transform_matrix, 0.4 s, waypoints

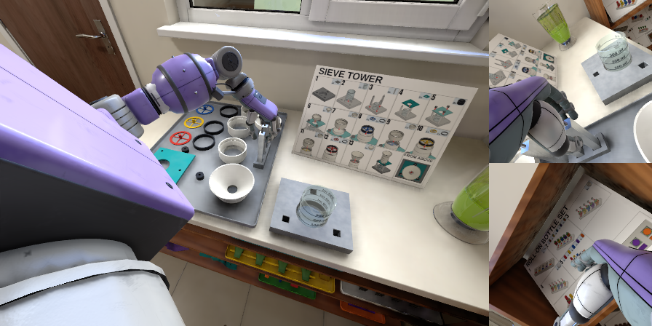R 264 -315 94, 98 21 0, 21 -98 0, 96, tips 15 -12 123, 21 106 124, 4 106 125, -13 107 122. L 488 382 128, 0 0 -100, -61 80 0, 26, tips 15 -26 124, 24 -67 125, 6 -68 125, -10 -40 66. Base. Head 50 46. Camera 149 61 499, 45 53 -72, 76 -65 0
right matrix: 0.002 0.209 0.978 0.264 0.000 -0.978 0.209 -0.315 1.000 0.000 -0.002 0.094; gripper: 0.096; thumb: 0.015 -0.012 0.123; index: 0.021 0.106 0.124; middle: 0.004 0.106 0.125; ring: -0.013 0.107 0.122
left matrix: -0.795 -0.606 -0.001 0.488 -0.606 0.795 -0.001 0.382 0.002 0.000 -1.000 0.128; gripper: 0.026; thumb: 0.015 -0.026 0.124; index: 0.024 -0.067 0.125; middle: 0.006 -0.068 0.125; ring: -0.010 -0.040 0.066
base: 0.000 0.000 0.000
head: 0.869 0.809

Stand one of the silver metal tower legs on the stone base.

left matrix: -0.795 -0.606 -0.001 0.488 -0.606 0.795 -0.001 0.382 0.002 0.000 -1.000 0.129; gripper: 0.014; thumb: 0.015 -0.032 0.124; index: 0.024 -0.060 0.125; middle: 0.006 -0.060 0.125; ring: -0.010 -0.040 0.067
